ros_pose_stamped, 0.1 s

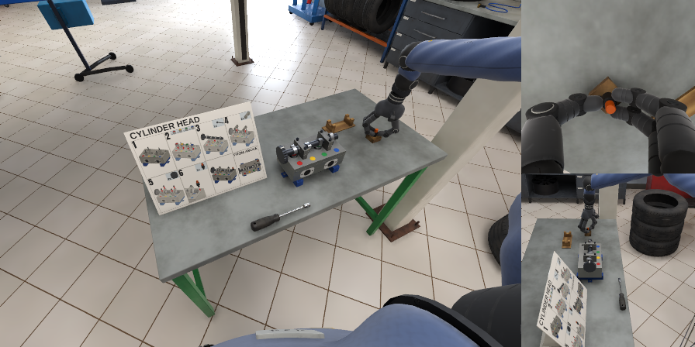R 839 -708 849, 4 6 -100, 52 85 8, 10, tips 0 -19 158, 15 15 160, -15 14 160. Base. Head -12 49. Camera 133 -25 1540, 64 -13 -76, -21 -98 0
pose: {position: {x: 0.8386, y: -0.7076, z: 0.8491}, orientation: {x: 0.273, y: 0.961, z: 0.036, w: 0.011}}
gripper: {position: 0.0103}
thumb: {thumb_x: 0.0000, thumb_y: -0.0187, thumb_z: 0.1577}
index: {index_x: 0.0152, index_y: 0.0145, index_z: 0.1596}
middle: {middle_x: -0.0152, middle_y: 0.0136, middle_z: 0.1598}
base: {forward: 0.0000, left: 0.0000, turn_left: 0.000}
head: {pan: -0.209, tilt: 0.855}

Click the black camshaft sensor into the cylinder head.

pose: {position: {x: 0.8385, y: -0.7044, z: 0.8611}, orientation: {x: 0.273, y: 0.961, z: 0.036, w: 0.011}}
gripper: {position: 0.0000}
thumb: {thumb_x: 0.0000, thumb_y: -0.0105, thumb_z: 0.1532}
index: {index_x: 0.0152, index_y: 0.0081, index_z: 0.1565}
middle: {middle_x: -0.0152, middle_y: 0.0079, middle_z: 0.1561}
